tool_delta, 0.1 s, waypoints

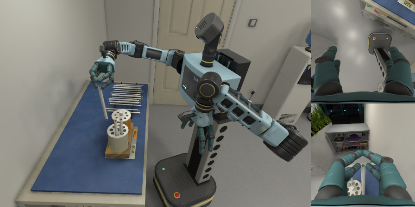R -200 394 669, -8 31 -95, -100 1 9, 0, tips 18 -7 131, 19 6 131, -19 13 132, -19 -13 132. L 184 505 507, 0 100 0, -39 0 92, 112, tips 19 66 131, 19 -66 131, -19 -66 131, -19 66 131. Base. Camera 795, 4 58 81, 100 -7 0

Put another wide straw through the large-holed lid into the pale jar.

R499462520508516496500t500502500i500497499m500494498r500506499 L500501500500500500500 B500501500
